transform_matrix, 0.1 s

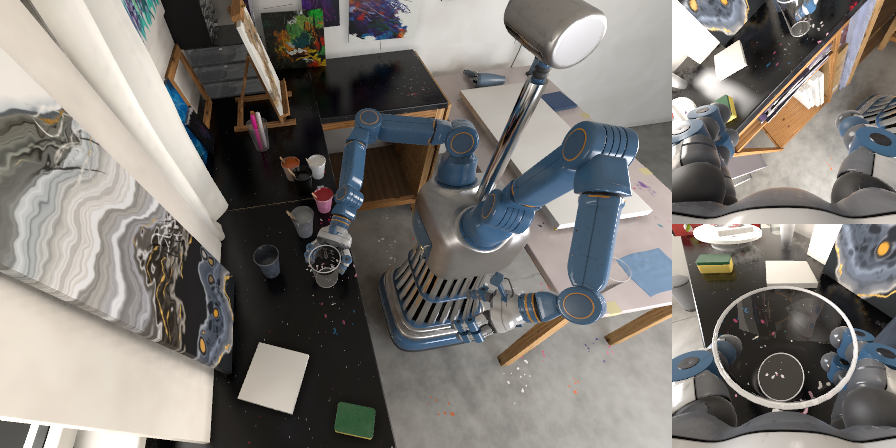R 576 179 95, 48 78 -40, 85 -52 0, 81, tips 0 -52 116, 15 52 117, -15 51 117. L 273 455 229, 69 -34 -64, -62 -73 -29, 99, tips 0 62 116, 15 -60 118, -15 -60 118. Camera 604 714 972, -7 -61 -79, -99 16 -3
right matrix: 0.210 0.852 0.480 0.576 0.346 -0.524 0.779 0.179 0.915 0.003 -0.404 0.095; gripper: 0.081; thumb: 0.000 -0.052 0.116; index: 0.015 0.052 0.117; middle: -0.015 0.051 0.117
left matrix: 0.371 -0.622 0.689 0.273 -0.595 -0.729 -0.337 0.455 0.712 -0.285 -0.641 0.229; gripper: 0.099; thumb: 0.000 0.062 0.116; index: 0.015 -0.060 0.118; middle: -0.015 -0.060 0.118

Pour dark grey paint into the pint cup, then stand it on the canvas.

right matrix: 0.210 0.852 0.479 0.576 0.346 -0.523 0.779 0.178 0.915 0.003 -0.404 0.105; gripper: 0.067; thumb: 0.000 -0.049 0.116; index: 0.015 0.049 0.117; middle: -0.015 0.048 0.118
left matrix: 0.384 -0.610 0.693 0.308 -0.569 -0.748 -0.343 0.431 0.727 -0.263 -0.634 0.221; gripper: 0.089; thumb: 0.000 0.058 0.117; index: 0.015 -0.057 0.119; middle: -0.015 -0.057 0.119
